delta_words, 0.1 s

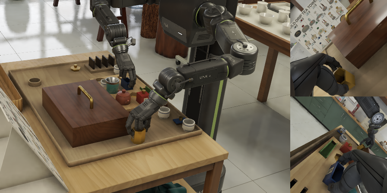R -6 758 1585, 0 100 0, 49 0 -87, 49, tips 12 9 105, 20 70 106, 5 71 106, -9 36 47, -18 35 43. L 44 764 1231, 0 100 0, 89 0 45, 39, tips 12 -13 105, 20 -64 105, 5 -65 105, -8 -34 55, -18 -32 50. Base. Camera 1614, 4 46 89, 100 -9 0

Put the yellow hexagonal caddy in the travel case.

R left 2 up 13 away 1 tipaway 0 open 5t500497500i500503500m500503500r500499500l500500500 L down 1 near 1 close 17t501488498i499505499m500505498r500500498l501500499 B500500500
